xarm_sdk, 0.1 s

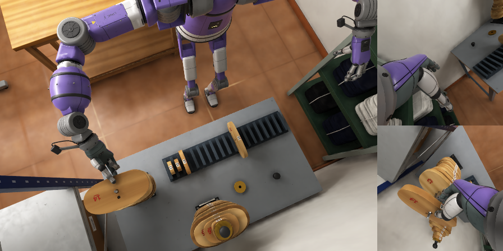R 553 -521 379, 93 36 1, 1 -2 -100, 14, tips 14 32 125, 24 61 125, 7 61 125, -10 43 56. L 366 428 323, 0 0 -100, -100 0 0, 96, tips 15 12 123, 21 -106 124, 4 -106 125, -13 -107 122. Base. Camera 630 -283 1187, -23 6 -97, 28 96 0
right.set_servo_cartesian([552.8, -521.5, 378.8, -89.7, -1.5, -68.9])
right.set_gripper_position(124)
right.move_thumb(13.8, 32.0, 124.6)
right.move_index(23.6, 60.7, 124.9)
right.move_middle(7.2, 61.4, 125.3)
right.move_ring(-10.1, 43.1, 56.0)
left.set_servo_cartesian([365.8, 427.7, 322.8, -180.0, -0.1, -90.0])
left.set_gripper_position(850)
left.move_thumb(15.0, 12.0, 123.1)
left.move_index(21.1, -105.7, 124.2)
left.move_middle(4.0, -106.2, 125.3)
left.move_ring(-12.5, -106.9, 121.5)
base.move(0.0, 0.0, 0.0)

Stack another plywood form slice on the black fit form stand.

right.set_servo_cartesian([552.4, -521.3, 374.9, -89.6, -1.5, -68.9])
right.set_gripper_position(139)
right.move_thumb(13.6, 32.0, 124.2)
right.move_index(24.6, 62.4, 124.9)
right.move_middle(7.1, 62.2, 125.2)
right.move_ring(-10.1, 42.7, 55.9)
left.set_servo_cartesian([365.5, 427.9, 322.8, -180.0, -0.1, -90.0])
